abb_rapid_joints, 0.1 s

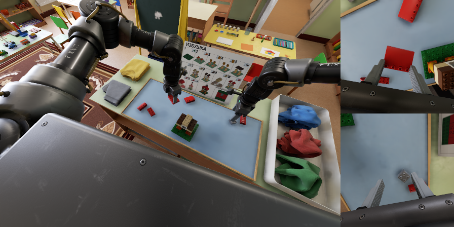R joints 102 23 -126 100 -57 5 -100, 534 -210 114, -1 0 -100, 100 -8 -1, 63. L joints 96 19 -111 100 -70 1 128, 523 148 129, 1 0 -100, -67 -74 -1, 56. Torso joints 725. Base. Camera 128 21 665, 47 16 -87, 33 -95 0
T_ROB_R: MoveAbsJ [101.8,23.0,-126.4,100.0,-57.0,5.3,-100.1], vmax, fine, tool0;
T_ROB_R: g_MoveTo 62.6;
T_ROB_L: MoveAbsJ [95.7,19.1,-111.1,99.9,-70.1,1.1,128.2], vmax, fine, tool0;
T_ROB_L: g_MoveTo 56.3;
Set_torso [725.4];
Set_base [0.0,0.0,0.0];

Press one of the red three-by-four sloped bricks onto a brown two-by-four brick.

T_ROB_R: MoveAbsJ [99.1,27.5,-126.5,92.2,-57.4,6.2,-112.8], vmax, fine, tool0;
T_ROB_L: MoveAbsJ [101.0,13.7,-111.7,106.7,-68.9,4.5,122.4], vmax, fine, tool0;
T_ROB_L: g_MoveTo 46.6;
